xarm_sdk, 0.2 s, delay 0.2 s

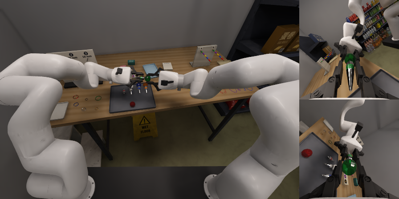R 546 -11 177, 18 98 -3, 51 -6 86, 33. L 559 58 178, -17 -98 4, -81 12 -58, 30. Camera -24 0 644, 66 0 -75, -1 -100 0
right.set_servo_cartesian([545.9, -10.5, 177.1, 92.3, -30.7, 168.7])
right.set_gripper_position(314)
left.set_servo_cartesian([559.0, 57.8, 177.6, -86.2, -54.6, 166.9])
left.set_gripper_position(287)

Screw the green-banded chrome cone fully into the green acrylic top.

right.set_servo_cartesian([546.7, -11.5, 179.0, 92.2, 0.5, 170.0])
right.set_gripper_position(0)
left.set_servo_cartesian([559.0, 57.7, 177.7, -63.1, -85.7, 143.0])
